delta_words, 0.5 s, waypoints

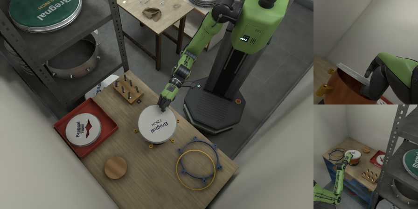R 33 956 450, -37 70 -61, -36 -72 -60, 1, tips 17 33 109, 19 53 107, 6 44 64, -10 42 56. Base. Camera 1116, 0 89 46, 100 0 0

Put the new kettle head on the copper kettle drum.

R left 1 down 1 near 9 tipaway 1 open 11t500494497i498516501m500499509r500499508 B500500500
